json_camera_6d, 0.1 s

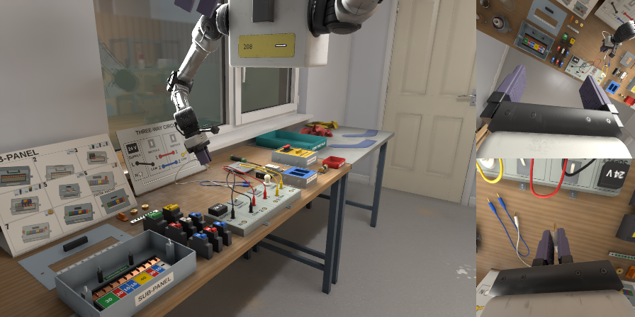R -125 7 1241, 40 90 14, -31 28 -91, 10. L -93 -333 710, -42 81 40, 32 -28 90, 94. Base. Camera 1336, 0 -96 -29
{"right": {"position": [-0.125, 0.007, 1.241], "rotation": [0.862, -0.322, -0.391, -0.308, 0.280, -0.909], "gripper": 0.010}, "left": {"position": [-0.093, -0.333, 0.710], "rotation": [-0.847, -0.511, 0.144, 0.324, -0.283, 0.903], "gripper": 0.094}, "base": [0.000, 0.000, 0.000]}

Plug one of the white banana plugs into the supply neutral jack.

{"right": {"position": [-0.122, 0.012, 1.196], "rotation": [0.930, -0.220, -0.293, -0.225, 0.290, -0.930], "gripper": 0.000}, "left": {"position": [-0.093, -0.333, 0.710], "rotation": [-0.847, -0.511, 0.143, 0.324, -0.283, 0.903], "gripper": 0.094}, "base": [0.000, 0.000, 0.000]}
